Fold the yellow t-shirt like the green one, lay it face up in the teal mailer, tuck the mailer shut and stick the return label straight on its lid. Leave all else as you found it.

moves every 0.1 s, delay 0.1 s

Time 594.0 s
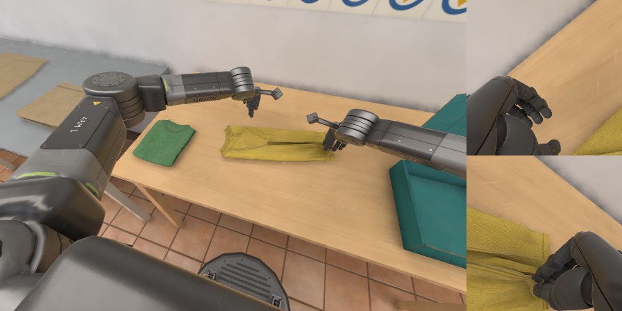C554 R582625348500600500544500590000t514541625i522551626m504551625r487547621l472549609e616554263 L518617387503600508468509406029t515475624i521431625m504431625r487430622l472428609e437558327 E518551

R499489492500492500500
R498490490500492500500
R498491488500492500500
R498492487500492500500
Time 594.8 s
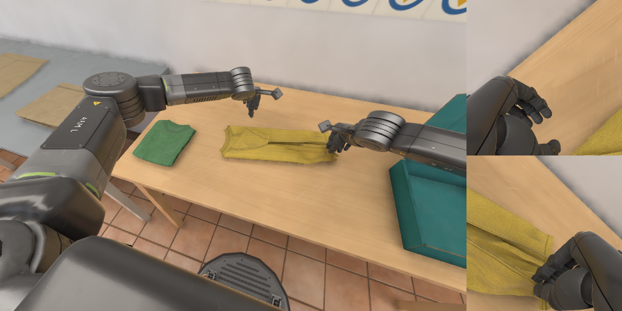C554 R581620339500600500523500597000t514542625i522551626m504551625r487547621l472549609e622550255 L518617387503600508468509406029t515475624i521431625m504431625r487430622l472428609e437558327 E518551

R498498487500494500500
R498498488500494500500
R497499489500495500500
R498499492500497500500
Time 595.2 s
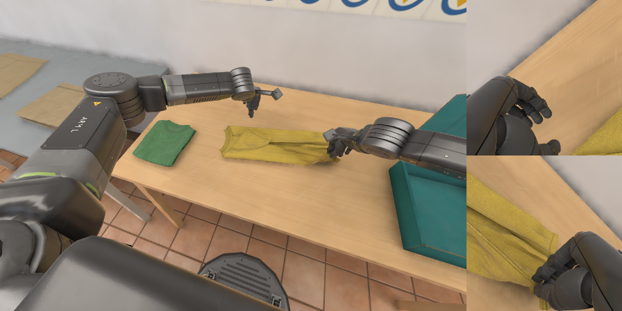C554 R580620335500600501515499599000t514542625i522550626m504551625r487547621l472549609e625549251 L518617388503600508468509406029t515475624i521431625m504431625r487430622l472428609e437558327 E518551

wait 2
R500499499
hold
R500499501498500500500
R500500504496499500500
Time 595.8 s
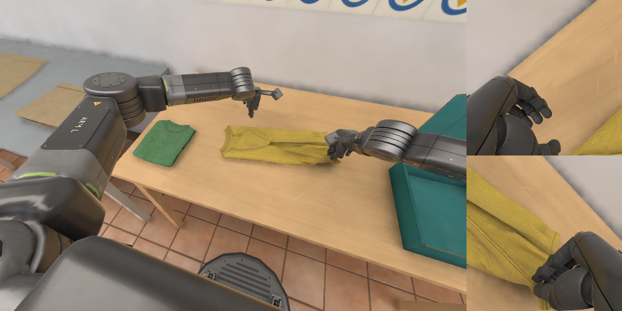C554 R580620334500600500514500599000t514542625i522550626m504551625r487547621l472549609e625549250 L519617388503600508468509406029t515475624i521431625m504431625r487430622l472428609e437558327 E518551

R500501508493499501500
R501501510492499501500
R501502511490499501500
R501503511489499501500
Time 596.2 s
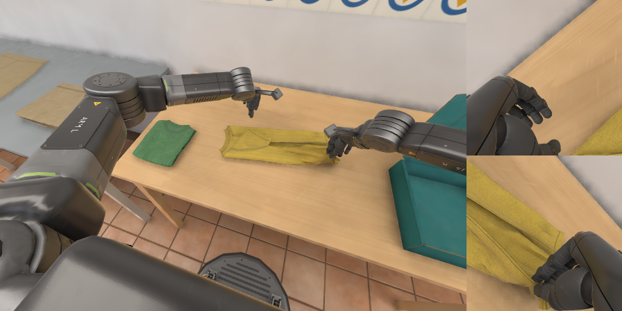C554 R580621337499599490512510599000t514542624i522551626m504551625r487547621l472549609e621547256 L519617388503600508468509406029t515475624i521431625m504431625r487430622l472428609e437558327 E518551

R501505512489499501500
R501506512489500501500
R501508512488500501500
R501509512487500501500
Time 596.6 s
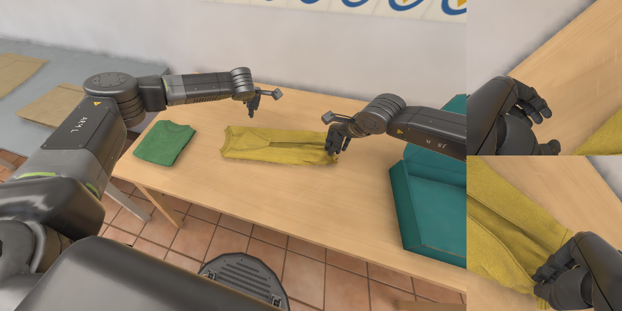C554 R581623342497596473511527596000t514542624i522551626m504551625r487547621l472549609e615548265 L519617387503600508468509406029t515475624i521431625m504431625r487430622l472428609e437558327 E518551

R501510510488500502500
R500510509488500502500
R501510507489500501500
R500510506490500500500
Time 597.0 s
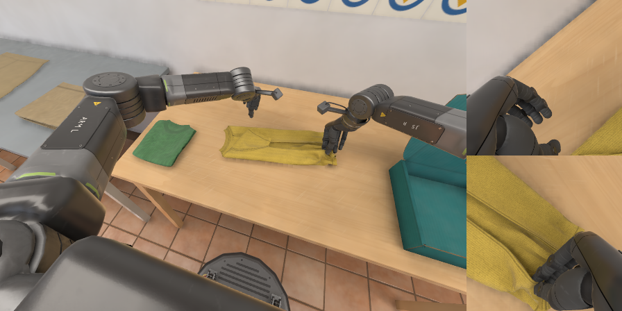C554 R581628345494590456510544589000t514542624i522551626m504551626r487547621l472549609e605553274 L519617387503600508468509406029t515475624i521431625m504431625r487430622l472428609e437558327 E518551

R500509505491500500500
R500509503492500501500
R500506501495500501500
hold
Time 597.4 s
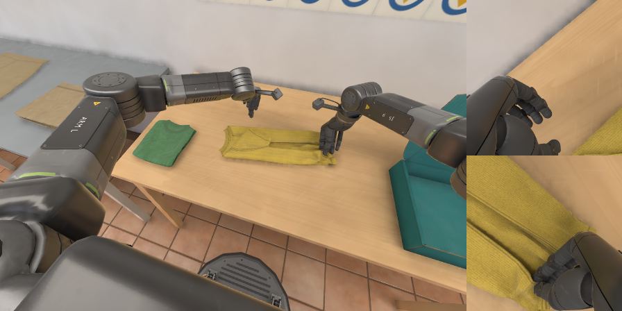C554 R582632347493583445509556583000t514542624i522551626m504551626r487547621l472549609e597557279 L519617387503600508468509406029t515475624i521431625m504431625r487430622l472428609e437558327 E518551

hold
R501498499
hold
R500498499502500499500t505527487i497484493m501493496r500502501l500502500
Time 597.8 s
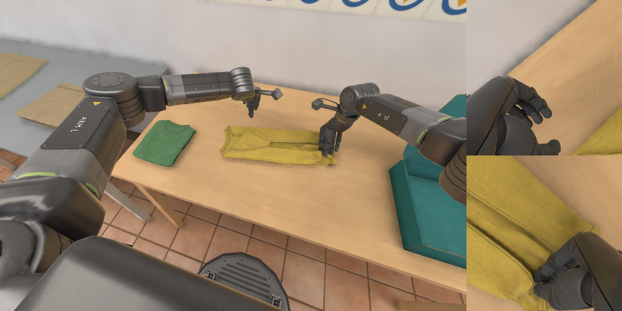C554 R582632347493583444509556582000t514542624i522551626m504551626r487547621l472549609e597557279 L519617387503600508468509406029t515475624i521431625m504431625r487430622l472428609e437558327 E518551

R500498499506500499500t503511494i498500499m500502498r500508501l499507501
R501497498509500499500t502491500i499511500m500510500r500519502l499515501
R502497498510501499500t501483500i499514500m500511499r500514500l500516500
R502497499511501499500t501481502i499516500m500514501r501507499l501510499
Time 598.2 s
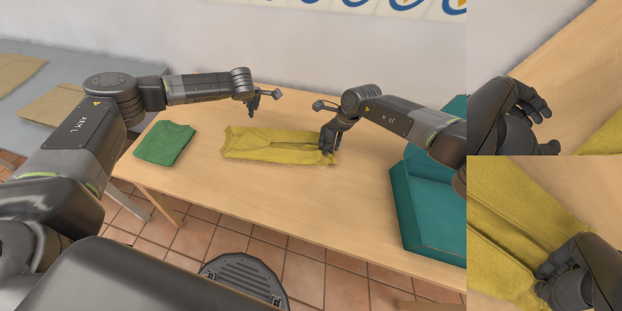C554 R582632347495587452510549587003t515540623i521558626m504558625r487560623l471560610e603555275 L519617387503600508468509406029t515475624i521431625m504431625r487430622l472428609e437558327 E518551

R502497500512500498500t500489501i500508500m500508501r500505499l501506499
R501497501512500498500t500497500i500502499l500504500
R502497501512500499500l500503500
R503498501512500499500m500499500
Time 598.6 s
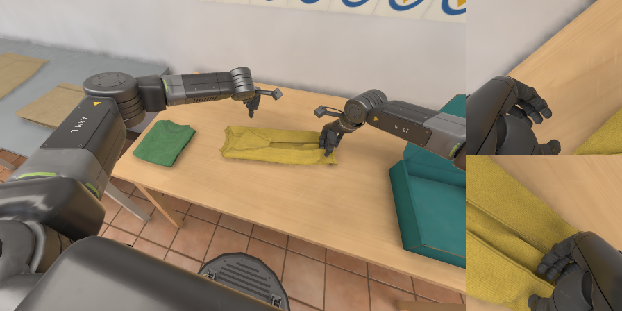C554 R583631349497594467512533594027t515526624i521568625m504568626r487567622l472569609e609553270 L518617387503600508468509406029t515475624i521431625m504431625r487430622l472428609e437558327 E518551

R503498502512500499500
R502498502512500499500
R503497503512500499500
R504497504510500499500
